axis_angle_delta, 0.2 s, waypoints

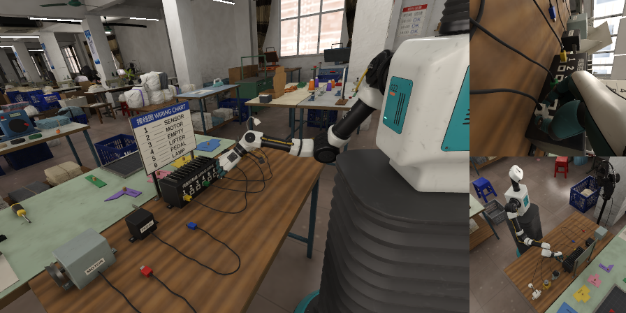R 587 -333 48, 59 -24 -77, 41 91 4, 7, tips 19 30 124, 19 59 125, 7 45 63, -10 43 56, -22 42 51. Base. Camera 331 511 563, 19 -88 -43, -98 -17 -9

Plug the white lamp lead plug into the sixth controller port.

position: 0.9 -0.6 0.0; rotation: -0.36 -0.50 0.79 1.9; gripper: 0.0; thumb: 0.3 1.9 -0.6; index: 0.1 -1.9 -0.8; middle: 0.0 0.0 0.0; ring: 0.1 -0.1 0.0; little: 0.1 -0.1 0.1
base: 0.0 0.0 0.0
